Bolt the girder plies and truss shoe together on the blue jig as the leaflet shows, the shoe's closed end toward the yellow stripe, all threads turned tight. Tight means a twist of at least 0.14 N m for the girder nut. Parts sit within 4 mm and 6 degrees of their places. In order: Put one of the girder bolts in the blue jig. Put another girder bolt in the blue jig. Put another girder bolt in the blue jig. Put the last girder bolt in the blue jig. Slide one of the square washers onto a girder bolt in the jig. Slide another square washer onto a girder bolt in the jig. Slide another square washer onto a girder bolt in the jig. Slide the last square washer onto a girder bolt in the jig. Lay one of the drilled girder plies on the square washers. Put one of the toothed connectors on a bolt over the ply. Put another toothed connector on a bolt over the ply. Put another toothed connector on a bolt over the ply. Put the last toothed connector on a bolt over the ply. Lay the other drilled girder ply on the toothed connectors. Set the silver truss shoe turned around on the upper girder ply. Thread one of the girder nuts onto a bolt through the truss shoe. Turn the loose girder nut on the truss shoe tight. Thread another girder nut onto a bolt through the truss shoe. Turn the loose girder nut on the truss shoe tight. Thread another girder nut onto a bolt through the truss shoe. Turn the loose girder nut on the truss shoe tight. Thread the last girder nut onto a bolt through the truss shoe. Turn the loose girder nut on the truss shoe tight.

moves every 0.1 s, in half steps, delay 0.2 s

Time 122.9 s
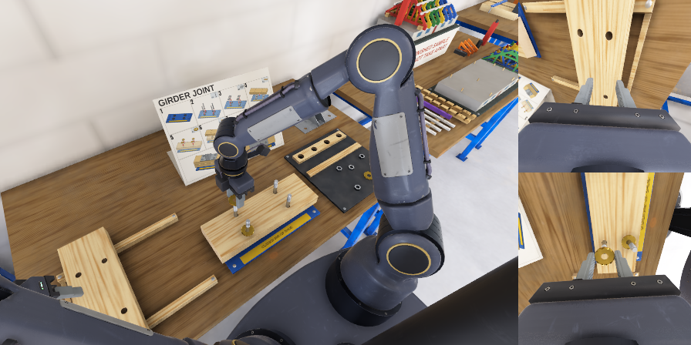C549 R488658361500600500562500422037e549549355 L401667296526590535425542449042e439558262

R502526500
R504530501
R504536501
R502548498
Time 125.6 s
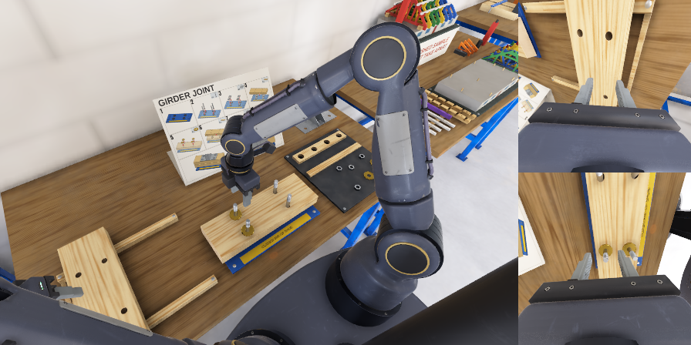C549 R494657366500600500562500421049e551549356 L401667295527590535425542449042e439558262

R607500582
R611498578500504500500
R610500572
R613500568
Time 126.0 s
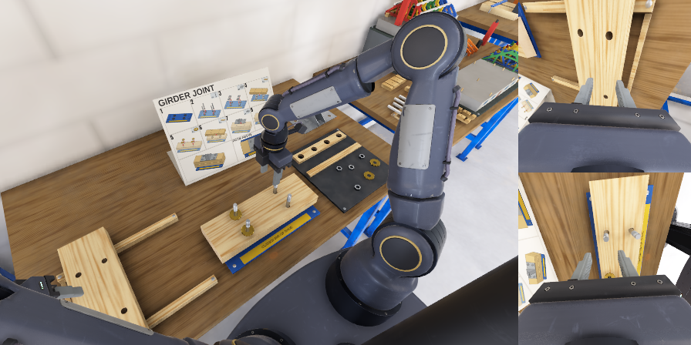C549 R515656383500600500561500421049e568546359 L401667296526590535425542449042e439558262

R614500562500502500500
R618498559500504500500
R621498553
R622500546502504498500
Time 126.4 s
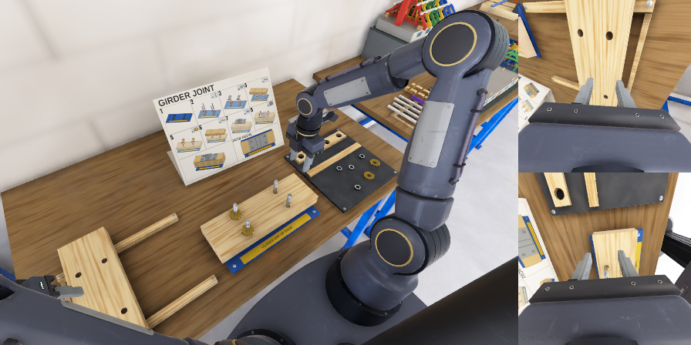C549 R538656398499600500559500419049e581546358 L401667296526590535425542449042e439558262

R623500540
R630500535500504498500
R631502529
R628510524500502500500
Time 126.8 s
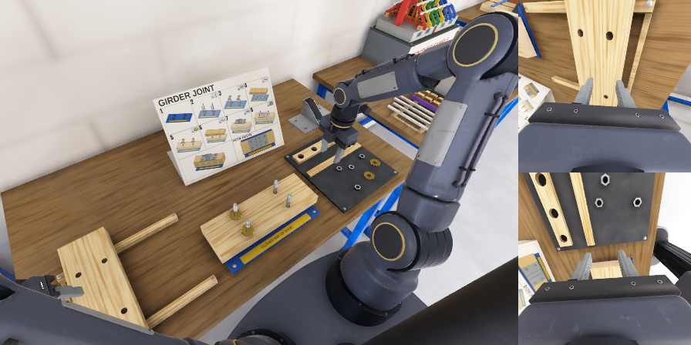C549 R564656407500600500557500418049e591545356 L401667296526590535425542449042e439558262

R628524522500504500500
R621546519
R603570514500504500500
R576582508
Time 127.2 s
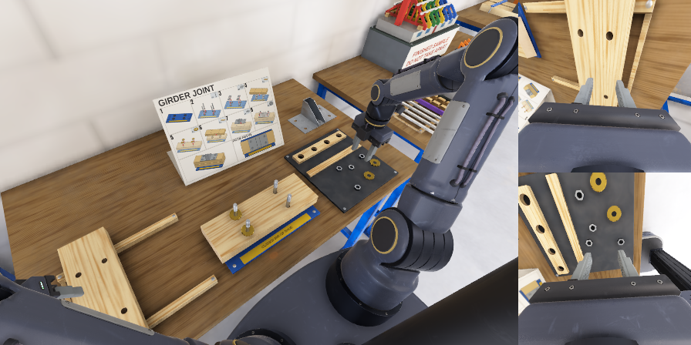C549 R591660413500600500555500417049e597547355 L401667296526590535425542449042e439558262

R546582503502502498500
R522568501502502498500
R506544499
R502522498
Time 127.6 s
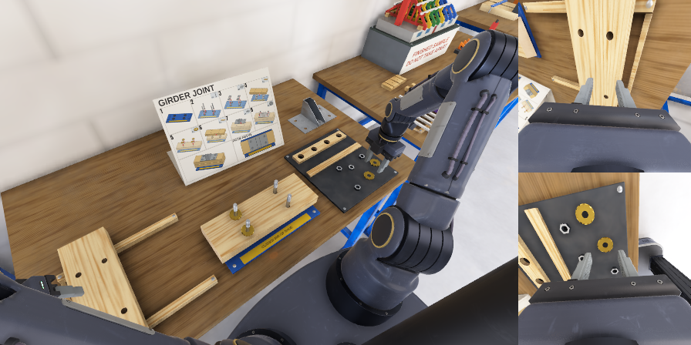C549 R605677415500600500554500416049e602555365 L401667296526590535425542449042e439558262

R500508498
hold
R500500498
hold
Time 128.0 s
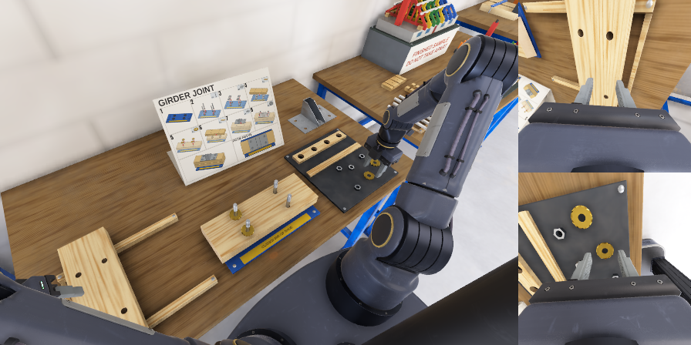C549 R605681415500600500553500415049e602559369 L401667296526590535425542449042e439558262

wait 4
R498498498
hold
hold
R500498498
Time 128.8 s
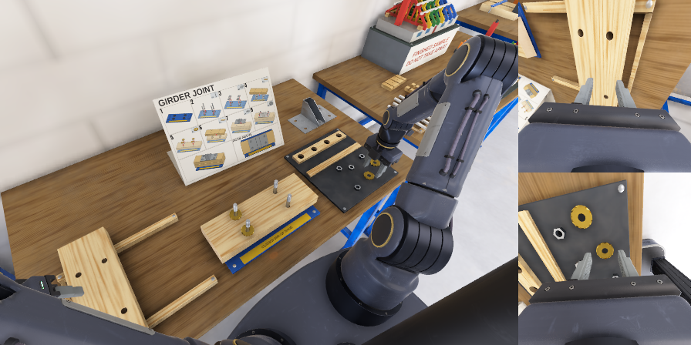C549 R605681415500600500553500415049e602559369 L401667296526590535425542449042e439558262

hold
R500500498
R502506498
R502514498
R502524498
R500528498
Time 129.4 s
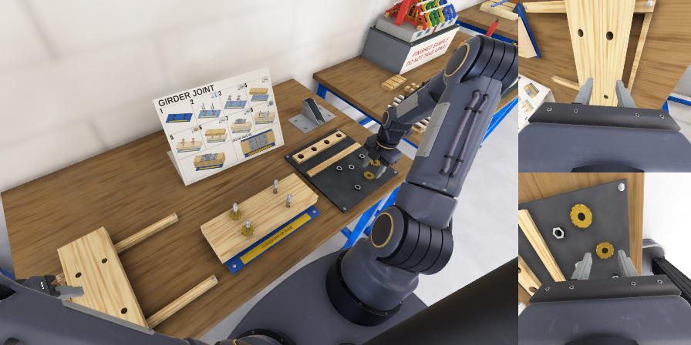C549 R605682414500600500553500415049e602559369 L401667296526590535425542449042e439558262

R500524498
R502514498
R502506498
hold
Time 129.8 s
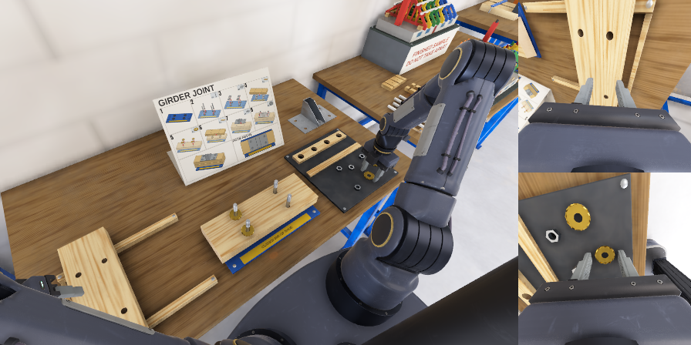C549 R605687414500600500553500415049e602562373 L401667296526590535425542449042e439558262

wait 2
R500500498500500500460
R500500498500500500460
R500500498500500500460
hold
R500498498500500500460
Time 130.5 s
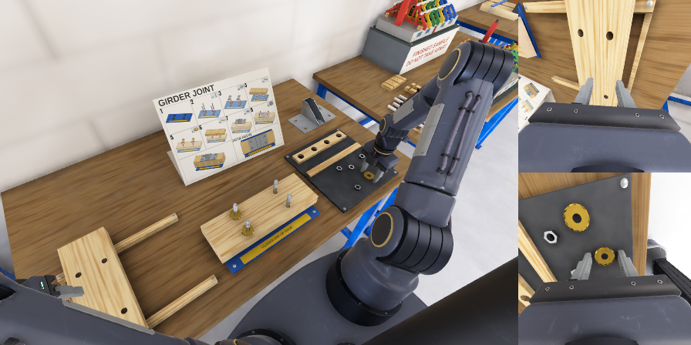C549 R605688414500600500553500415049e602563373 L401667296526590535425542449042e439558262

R500498500500500500490
R500490500500500500490e492494499
R500476498500500500490e491486491
R494450497e492470472
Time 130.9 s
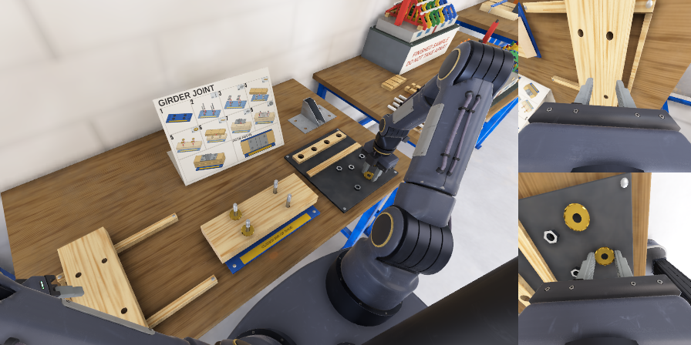C549 R605688414500600500553500415036e602563373 L401667296526590535425542449042e439558262

R486422498e489456456
R464402498
R438396496
R410404494
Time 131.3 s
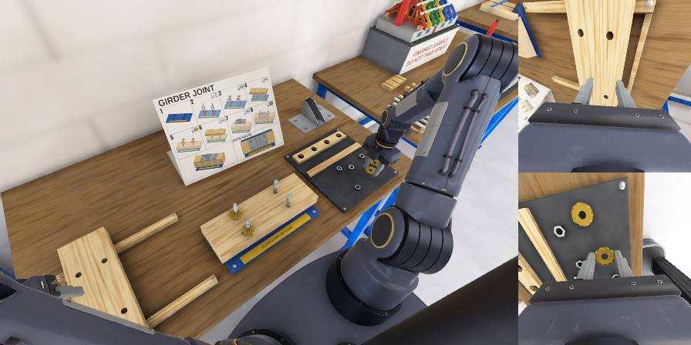C549 R603678415500600500553500415036e600557368 L401667296526590535425542449042e439558262

R386424488
R374450480
R372472474
R372484462
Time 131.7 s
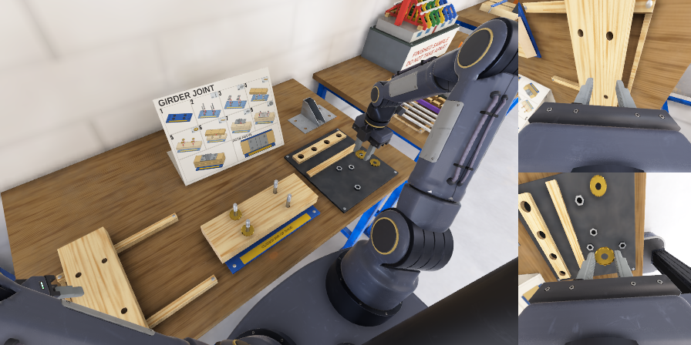C549 R586659413501600500553500415036e595547357 L401667296526590535425542449042e439558262

R377494446
R387498432
R394498417
R403498406
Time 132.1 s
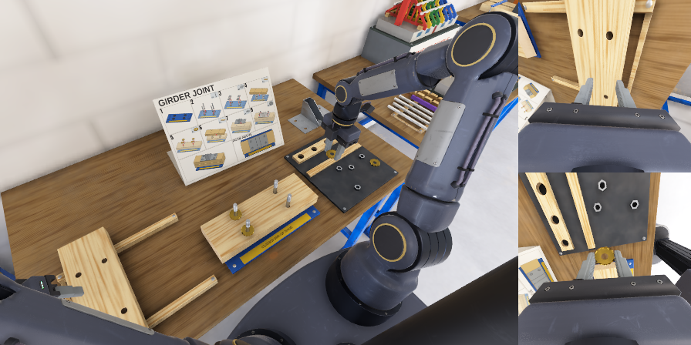C549 R559655406501600500553500415036e589545355 L401667296526590535425542449042e439558262

R411498395
R425502399
R436504407
R456508430
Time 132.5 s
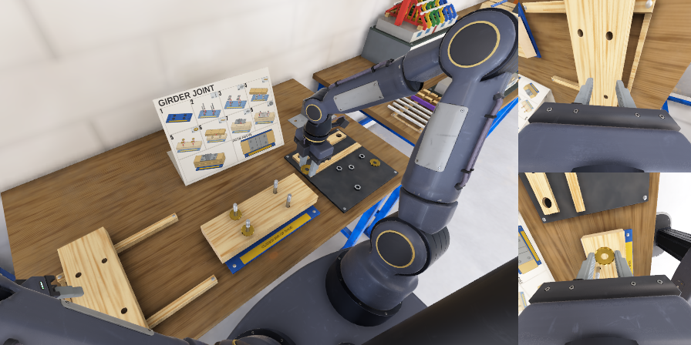C549 R538655387501600500553500415036e584543352 L401667296526590535425542449042e439558262

R474512458
R489510480
R497506491
hold
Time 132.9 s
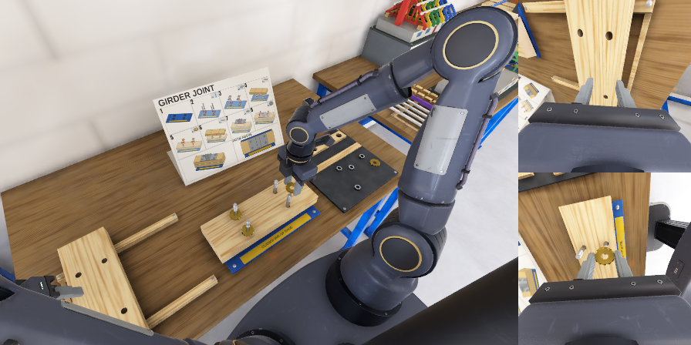C549 R528657372501600500553500415036e578542351 L401667296526590535425542449042e439558262

hold
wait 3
R504500501
hold
hold
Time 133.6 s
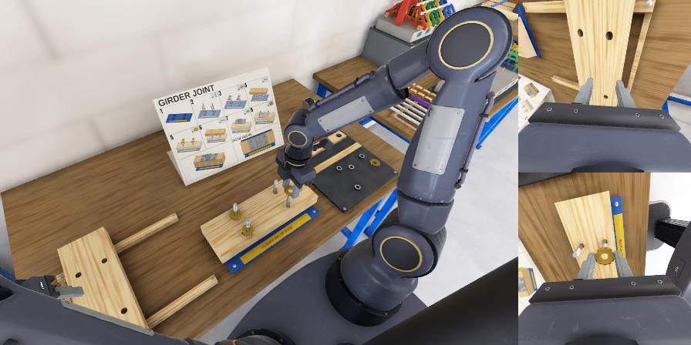C549 R527658371500600500553500415036e577542352 L401667296526590535425542449042e439558262

R502498500
hold
R502500500
R502512498
R502522498
R502526498
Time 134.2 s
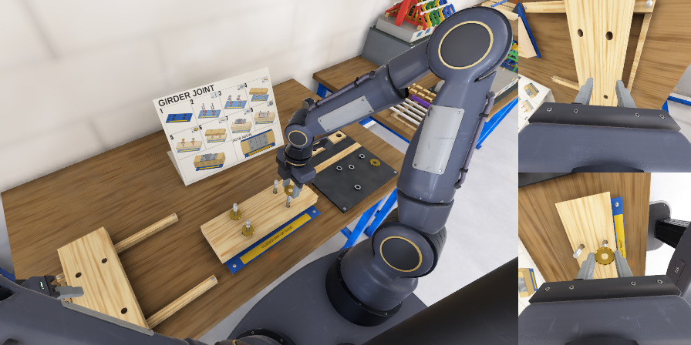C549 R527658371500600500553500415036e578542352 L401667296526590535425542449042e439558262

R502524500
R502528498
R502536498
R502548498
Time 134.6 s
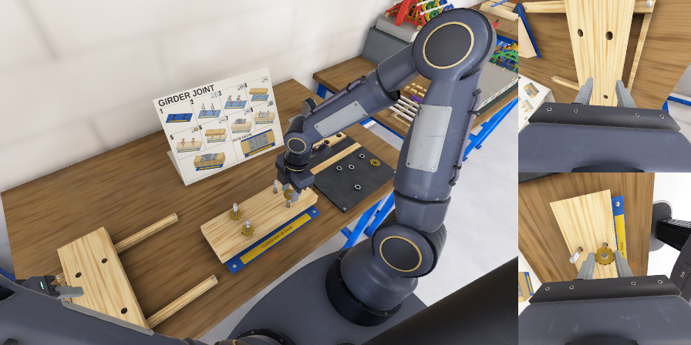C549 R527663371500600500553500415036e574544354 L401667296526590535425542449042e439558262

R502554500
R502544500
R502528498
R502512498 L502498498
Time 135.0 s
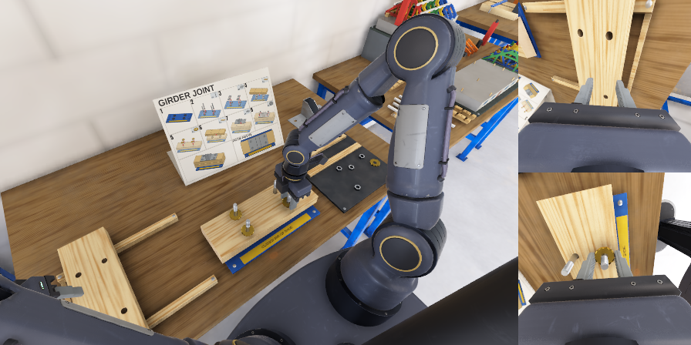C549 R527674371501600500553499415036e567547360 L401667296526590535425542449042e439558262

hold
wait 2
R502500500500500500513
hold
hold
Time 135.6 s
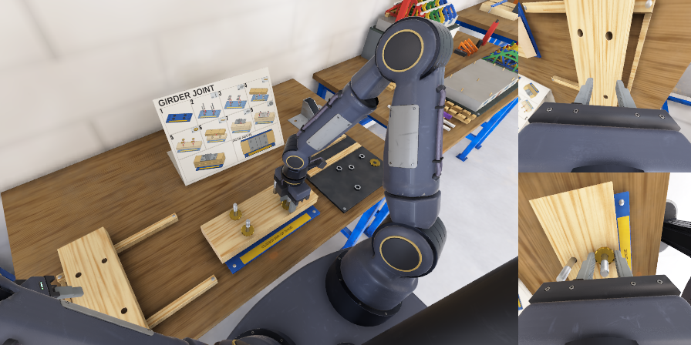C549 R527676371500600500553500415036e564549361 L401667296526590535425542449042e439558262

R502498498
hold
hold
R502492498
R502478498
